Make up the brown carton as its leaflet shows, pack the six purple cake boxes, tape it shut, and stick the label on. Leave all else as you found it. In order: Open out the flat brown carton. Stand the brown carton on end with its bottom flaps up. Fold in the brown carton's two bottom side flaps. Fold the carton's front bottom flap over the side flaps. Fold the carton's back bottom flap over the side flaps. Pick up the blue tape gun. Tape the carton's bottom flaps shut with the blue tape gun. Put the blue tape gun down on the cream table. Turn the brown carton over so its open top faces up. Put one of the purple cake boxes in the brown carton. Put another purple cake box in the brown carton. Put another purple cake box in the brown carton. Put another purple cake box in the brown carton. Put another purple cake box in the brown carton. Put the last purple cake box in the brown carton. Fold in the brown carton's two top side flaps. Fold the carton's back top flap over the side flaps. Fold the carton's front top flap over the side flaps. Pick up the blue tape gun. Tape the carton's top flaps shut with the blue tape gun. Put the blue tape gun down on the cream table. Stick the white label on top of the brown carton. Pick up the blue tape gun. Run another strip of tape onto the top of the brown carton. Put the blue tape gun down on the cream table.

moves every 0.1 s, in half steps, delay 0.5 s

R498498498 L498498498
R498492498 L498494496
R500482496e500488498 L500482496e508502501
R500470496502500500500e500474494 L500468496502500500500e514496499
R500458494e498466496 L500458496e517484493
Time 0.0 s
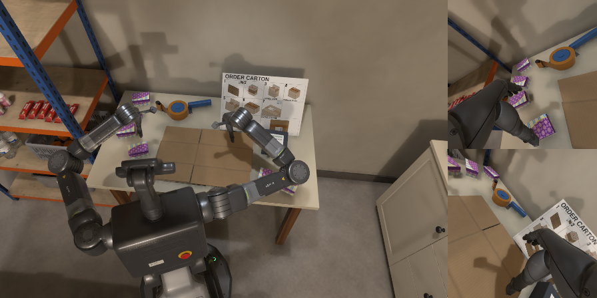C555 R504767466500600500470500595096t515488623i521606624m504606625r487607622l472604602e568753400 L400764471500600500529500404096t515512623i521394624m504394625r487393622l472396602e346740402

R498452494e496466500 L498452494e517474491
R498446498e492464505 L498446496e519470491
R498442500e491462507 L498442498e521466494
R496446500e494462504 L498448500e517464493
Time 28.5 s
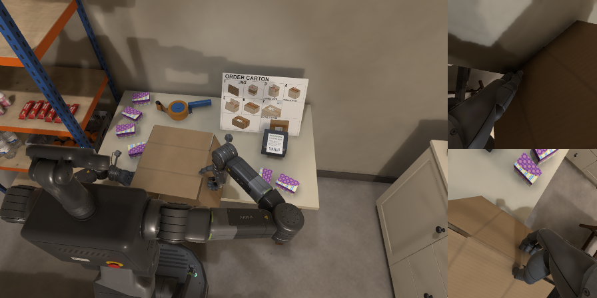C555 R479765403426565517563576485042t515518625i521574626m504576626r488575622l473577610e544715335 L418782410588458479459409510033t555396574i526355595m504342597r482355597l460377585e311760368

Li500503504m501502502
Lm501501501
Lm500501501
Lm499501502
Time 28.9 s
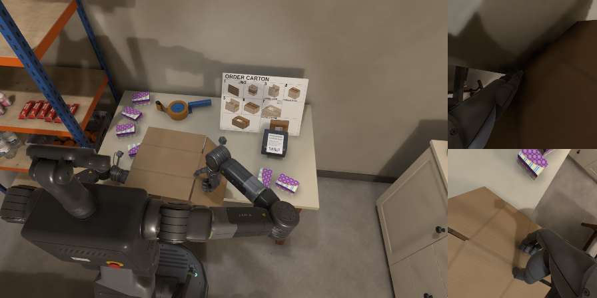C555 R474770404426565517563576485041t515519625i521574626m504574625r488575622l473577610e542721339 L420782410588457479458410510031t555396574i526357597m505345599r483355597l460377585e312760368

Li501502502
Lm499500501
Lm499500501
Li500501501
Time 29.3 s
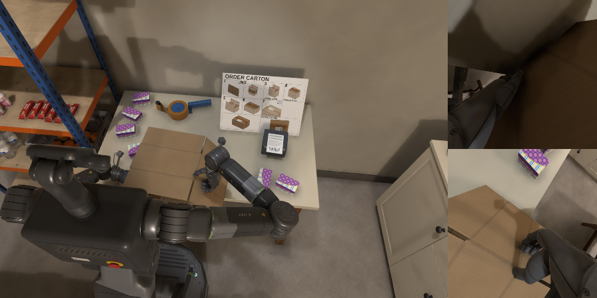C555 R474770404426565518563576485040t515519625i521574626m504574625r488575622l473577610e542721339 L420782410588457479458410510030t555396574i526357598m506346601r483355597l460377585e312760368

Li500501501
Rm499501500 Lm500503503
hold
Lm500502502
Lm499499499
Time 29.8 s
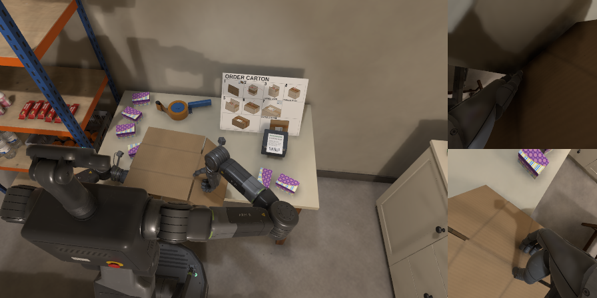C555 R474770404426565518563576485040t515519625i521574626m504574625r488575622l473577610e542721339 L420781410588456479458410510030t555396574i527357598m505346601r483355597l460377585e312760368

Lm499500499
Li501500500m499499499
Rm501500500 Lm500500499
Lm500501500
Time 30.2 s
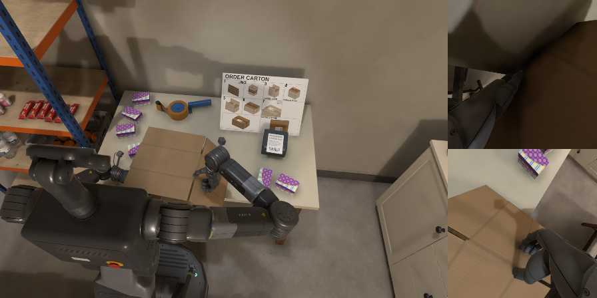C555 R474770404426565518563576485040t515519625i521574626m504574625r488575622l473577610e542721339 L420782410588456479458410510029t555396574i527357598m505347602r483355597l460377585e312760368

Li500501501m500501501
Lm500501502
Lm500501501
Lm500502502
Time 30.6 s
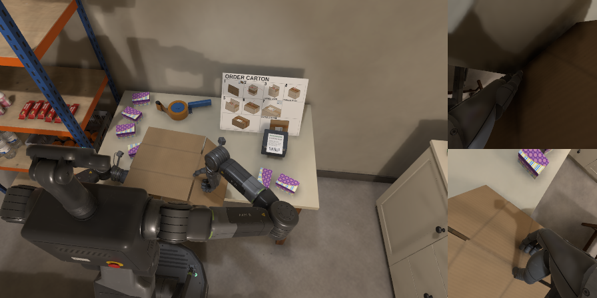C555 R474770404426565518563576485041t515519625i521574626m503575625r488575622l473577610e542721339 L420781410587456479457410510030t555396574i527357597m504346601r483355597l460377585e312760368

Lm500502502
Li499501502m500502503
hold
Lm501503503
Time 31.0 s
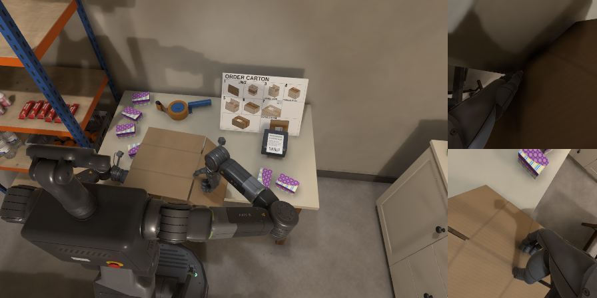C555 R474770404426565518563576485040t515519625i521574626m504574625r488575622l473577610e542721339 L420782410587456479457410510031t555396574i527356596m504345600r483355597l460377585e312761368

Lm501503503
hold
Li500501500m501502503
Rm499501501
Li500500499
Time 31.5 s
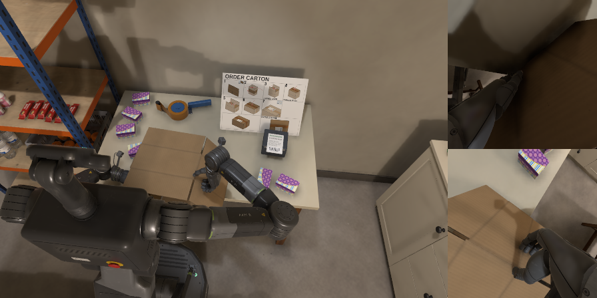C555 R474770404426565518563576485040t515519625i521574626m504574625r488575622l473577610e542721339 L420782410588456479458410510030t555396574i526356597m504346601r483355597l460377585e312760368

Li500501500
Rm500501500 Li501500500m500502502
hold
Li500499500
hold
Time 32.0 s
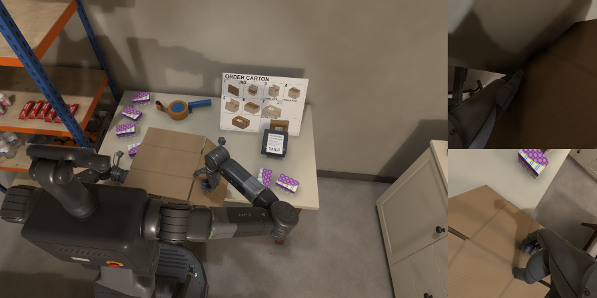C555 R474770404426565518563576485040t515519625i521574626m504574625r488575622l473577610e542721339 L420782410588456479458410510030t555396574i526357597m504346602r483355597l460377585e312760368

Rm500500499 Lm500503503
hold
Rm500499500
hold
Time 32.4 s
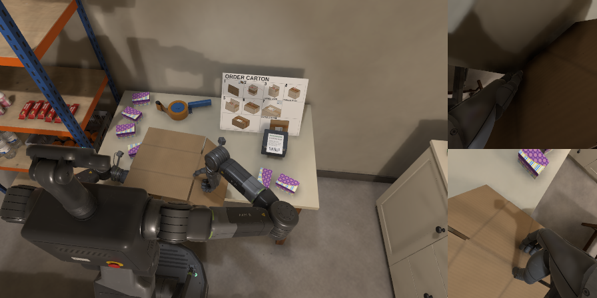C555 R474770404426565518563576485041t515519625i521574626m504575626r488575622l473577610e542721339 L420781410587456479458410510030t555396574i527356596m504346601r483355597l460377585e312760368

hold
hold
hold
Rm501500500
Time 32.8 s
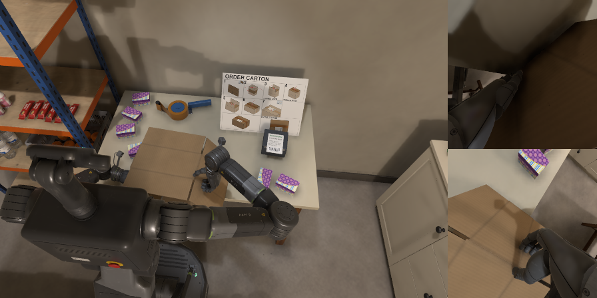C555 R474770404426565518563576485041t515519625i521574626m504575625r488575622l473577610e542721339 L420781410587456479457410510030t555396574i527356597m504347602r483355597l460377585e312761368

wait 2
R520482498 L480496504
R542468497 L463494508
R552460498 L455492509m501501501
R550460498m499500500 L455492509m500498499
R558462497 L453488513m500498498
R566466499 L450484518500500502500
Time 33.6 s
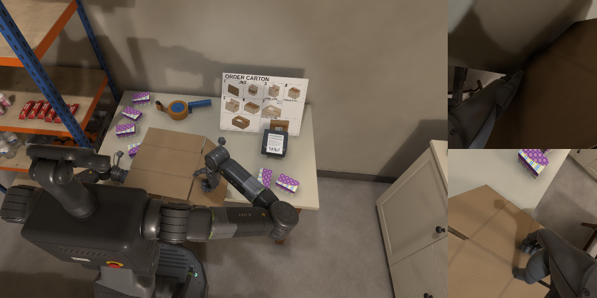C555 R474770404426565518563576485040t515519625i521574626m505574625r488575622l473577610e542721339 L420782410587456479458410510030t555396574i527356597m504347602r483355597l460377585e312760368

R574474500 L450476524500500504500
R580482499500500502500 L449470530503500506500m500501500
R580492499504500516500 L456468535509498507500m500501500
R577500501508502531500 L462470540519496508500m500496495
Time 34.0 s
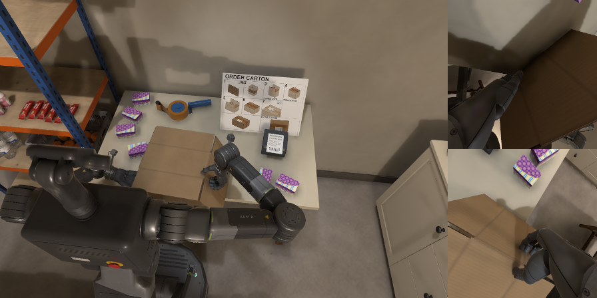C555 R483763403426565518563576485040t515519625i521574626m504574625r488575622l473577610e545711333 L412780412587456479457410510029t555396574i527356597m505348603r483355597l460377585e308758367

R559508503513504545500 L478482541529494511500
R541516503516506553500 L492494539540492514500
R531522505518506556500 L508504535546492513500
R525524505518506556500 L518512530550492512500
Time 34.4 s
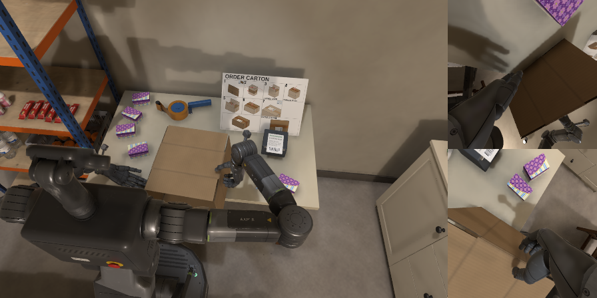C555 R499757403425564518562577485040t515519625i521574626m504574625r488575622l473577610e547698325 L401776417589459479460409509028t555396574i527356597m505350607r483355597l460377585e302753368

R521522506519504558500 L523518526550490513500m500501500
R519520506517504558500 L523520524550490512500
R519522506517504558500 L523520522550490512500m500496495
R517520506516504555500 L521518522546490511500
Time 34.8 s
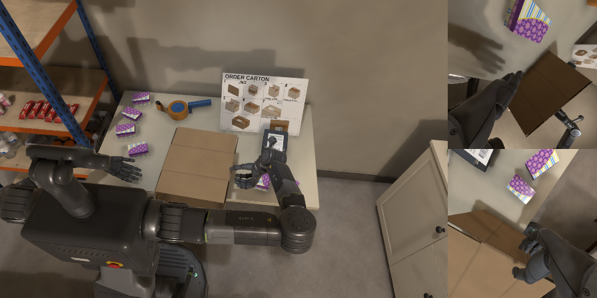C555 R512758404409532525531595492040t515519625i521574626m504574625r488575622l473577610e546690320 L397773426593473475469406484028t555396574i527356597m505350606r483355597l460377585e299748370

R508512503510502535500 L513510513529494507500
R500504502
Lm500501500
hold
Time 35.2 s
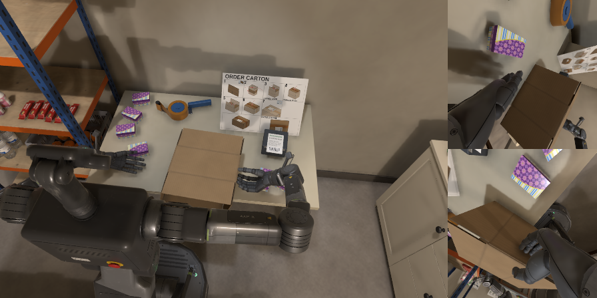C555 R516761405405494529495600502040t515519625i521574626m504574625r488575622l473577610e546699323 L401777430596489474478414454027t555396574i527356597m505352609r483355597l460377585e300750370

Lm500497495
hold
L500500500
hold
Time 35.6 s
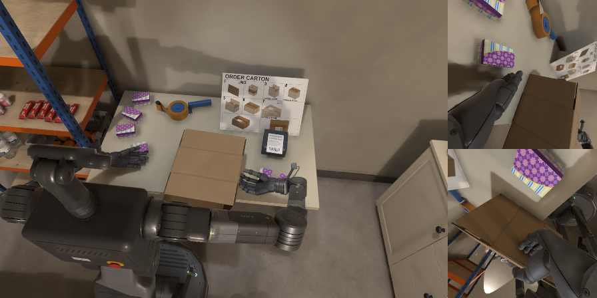C555 R520764406410467530469595510040t515519625i521574626m504574625r488575622l473577610e545711328 L405780433597500477484426435029t555396574i527356597m505349606r483355597l460377585e302752370

L498500500
hold
Lm500501500
L498500500m500497496
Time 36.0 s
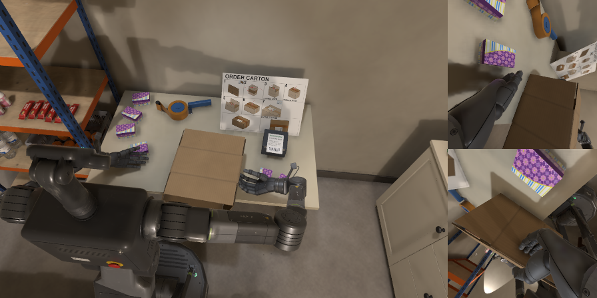C555 R519764406410468530469595510040t515519625i521574626m504574625r488575622l473577610e545711328 L404780433597500477484426435028t555396574i527356597m505350607r483355597l460377585e302752370

Rt500499500i500503500m500501500
Rt500486501i500518499m500510501r500504500l500501500
Rt500466496i500537493m500526498r500515500l498510498
Rt500453486i500544486m500543491r500536494l497527492
Rt500461482i500536483m500545483r500545487l496540481
Rt500477484i500521487r500539483l497536477
Rt500491492l500520482
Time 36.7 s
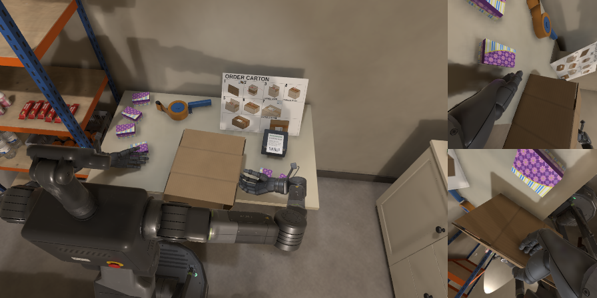C555 R519764406410468530469595510042t515518625i521576626m504574625r488575622l473577610e545711328 L405780433597500477484426435028t555396574i527356597m505350607r483355597l460377585e302752369

Rt500497497m500504497
Rl501503497
hold
Lm500496495
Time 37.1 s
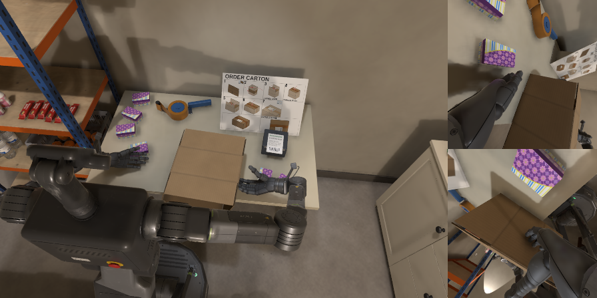C555 R519764406410468530469595510096t515473615i521621613m504616617r487609617l470604602e545711328 L405780433597500477484426435028t555396574i527356597m505350606r483355597l460377585e302752369

Lt507504502i499504504m500498497
Lt522526516i498514513m500505504r501504504l501501501
Lt518556535i496523520m499519513r502514513l503504506
Lt488582545i496531521m499532516r503522517l507512513
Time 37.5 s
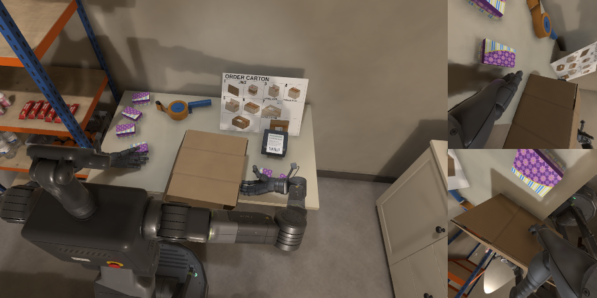C555 R519764406410468530469595510096t515464607i521630607m504630608r487631605l469625583e545711328 L405780433597500477484426435028t555396574i527356597m505350606r483355597l460377585e302752369

Lt443590534i497522513m500533512r504526516l509513513
Lt444563515i498514507r503517509l508513511
Lt467532500i499506502m500511501r502515506
Lt490512497i500503502m500505500r500510504l502504503
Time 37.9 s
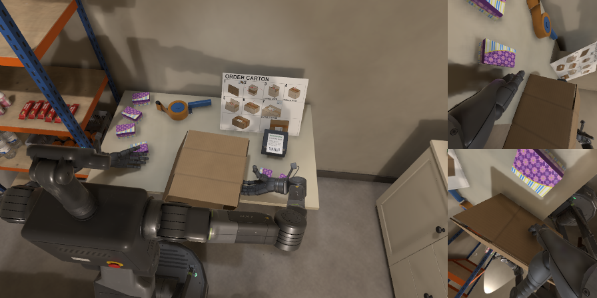C555 R519764406410468530469595510096t515464606i521630607m504630608r487631604l469625583e545711328 L405780433597500477484426435031t565403578i526362602m505352609r483356598l460377585e302752369

Lt494505499
Lr500502501
hold
R501498506 L511500495
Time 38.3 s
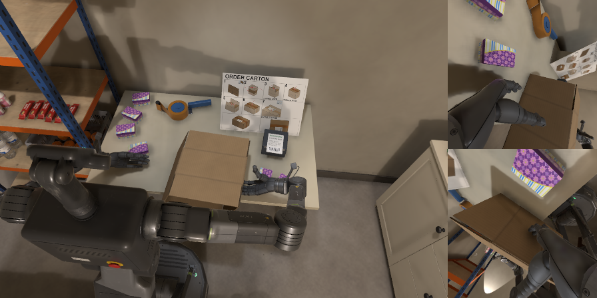C555 R519764406410468530469595510096t515464606i521630607m504630608r487631604l469625583e545711328 L405780433597500477484426435096t524505625i521391623m504390626r487385618l470393600e302752369

R506500515500498502500 L539506486500496500500
R502500520500496504500 L560508479500494500500
R490500515 L566508478
R479498508 L562508479500496500500
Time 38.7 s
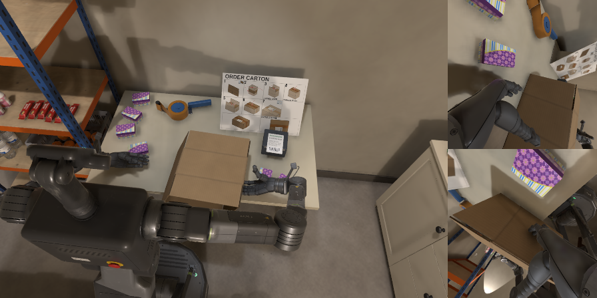C555 R519764406410468530469595510096t515464606i521630607m504630608r487631604l469625583e545711328 L405780433597500477484426435096t517513623i521394624m504393625r487393622l472395602e302752369

R472498505 L558506479500496500500
R472496503 L546504483500496500500
R472496503m501500500 L531502490
R472498505 L520500496
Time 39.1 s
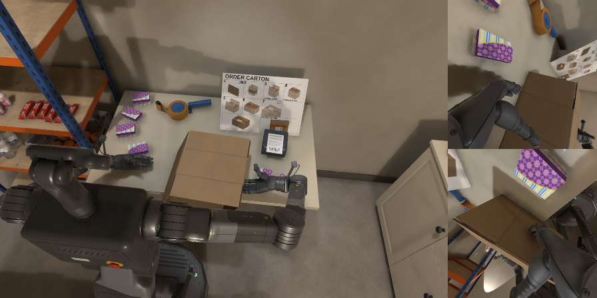C555 R520764408410467528468594509096t515464606i521630607m504630608r487631604l469625583e544714330 L412781431598500479486426435096t515512623i521394624m504393625r487393622l472395602e304754370

R472498505 L518500498
R472498505 L516500498
R472498505 L518500496
R476498505 L517500494
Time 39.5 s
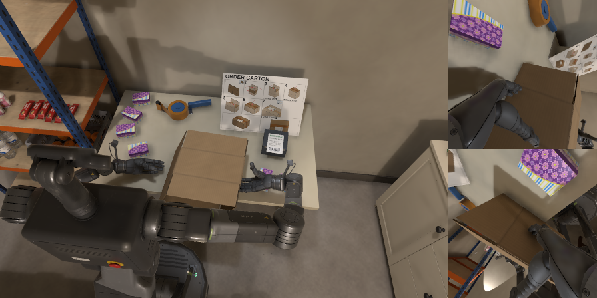C555 R515764409410466528468594509096t515464606i521630607m504631608r487631604l469625583e545714330 L425783426598500482488426434096t515512623i521394624m504393625r487393622l472395602e313760371

R484498504 Lm498500500
Lm497500500
Rm500502501
L508500495m497500501
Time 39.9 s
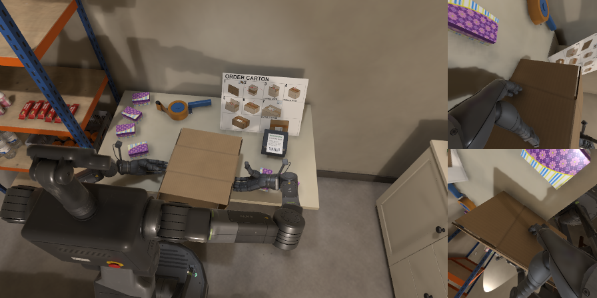C555 R511764410410467528468594509096t515464606i521630607m504631607r487631604l469625583e545714329 L428783426598500482489426434096t515512623i521394624m505394625r488393622l472395602e315761371

hold
Lt500498500
Rm501503500
R490494501 L507496493m497500501
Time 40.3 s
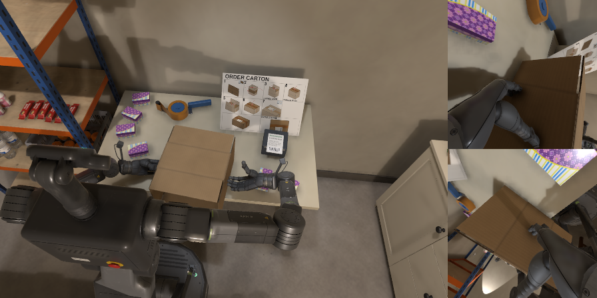C555 R509764411410468528469595509096t515464606i521630607m504629608r487631604l469625583e545713329 L429783426598501483489426434096t515513622i521394624m505394624r488393622l472395602e316761371

R490476503 L507478493
R491458507499502506500 L508458495496502496500t499502499m497500501
R487444524489504509500 L501442506484500500500t500505498
R484436540475508513500m500496503 L494436515470500501500m501502501
R484436554460512519500m500495504 L490432521456500505500
R487438560450516522500m499494505 L490432521446500506500t502502499
